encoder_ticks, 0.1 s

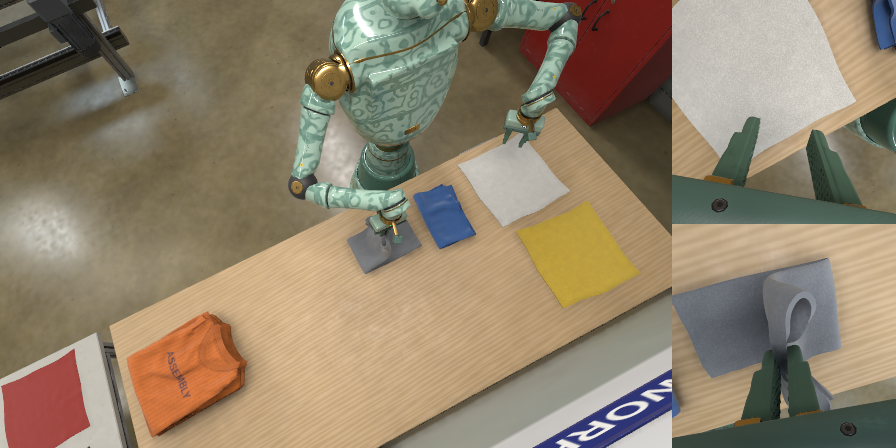R joints 37 40 -49 109 96 -135 100, 396 -245 968, 1 -14 -99, 0 -99 14, 8. L joints 42 70 -59 129 96 -98 40, 330 295 1012, 6 -6 -100, -70 -71 0, 42. Torso joints 459. Base. Camera 764 -481 2189, -36 8 -93, 44 89 -9
2467,2498,1488,3290,3146,509,3186,8,2522,2846,1382,3516,3140,933,2506,42,459,0,0,2048

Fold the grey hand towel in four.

2477,2489,1468,3287,3144,493,3210,5,2522,2847,1383,3515,3140,935,2504,42,459,0,0,2048
